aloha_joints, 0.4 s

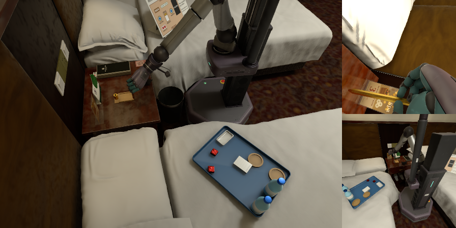R joints -44 35 -19 100 -25 -14 -33, 624 289 756, 75 -21 -62, 25 97 -3, 0, tips 17 35 106, 19 56 108, 6 43 70, -10 41 62, -21 40 56. Torso joints 433. Base. Camera 476 1063 1546, -5 -59 -80, -100 9 -1
[-0.773, 0.603, -0.334, 1.748, -0.436, -0.245, -0.570, 0.00, 0.017, 0.035, 0.106, 0.019, 0.056, 0.108, 0.006, 0.043, 0.070, -0.010, 0.041, 0.062, -0.021, 0.040, 0.056, 0.433, 0.000, 0.000, 0.000]

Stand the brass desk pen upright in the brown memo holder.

[-0.893, 0.861, -0.693, 1.610, -0.090, -0.324, -0.627, 0.00, 0.017, 0.036, 0.105, 0.018, 0.055, 0.107, 0.006, 0.043, 0.070, -0.010, 0.041, 0.061, -0.021, 0.040, 0.056, 0.433, 0.000, 0.000, 0.000]
